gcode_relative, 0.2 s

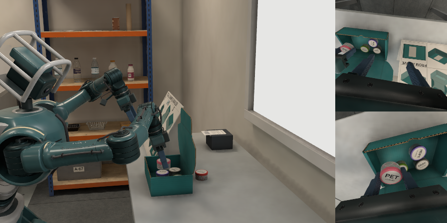R 506 -21 911, 27 0 -96, -1 100 0, 50. L 418 194 1021, 41 -6 -91, 14 99 0, 85. Base. Camera 315 -1360 1414, 15 96 -22, 99 -16 -1

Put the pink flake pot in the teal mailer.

T1 G91 G1 X-0.3 Y7.7 Z-3.3 A0.0 B0.0 C0.0 S40.0
